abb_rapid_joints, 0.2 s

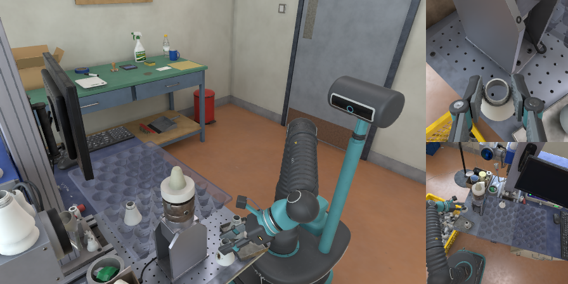R joints -34 -1 98 -51 78 -91, 530 107 100, 53 -55 -64, -72 -69 0, 31. Torso joints 137. Camera 903 475 716, -57 -65 -50, -76 65 1
MoveAbsJ [-34.2,-1.0,97.7,-50.6,78.4,-91.1], vmax, fine, tool0;
g_MoveTo 31.3;
Set_torso [137.5];

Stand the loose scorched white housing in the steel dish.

MoveAbsJ [-37.6,-9.7,106.4,-50.5,74.8,-94.1], vmax, fine, tool0;
g_MoveTo 21.7;
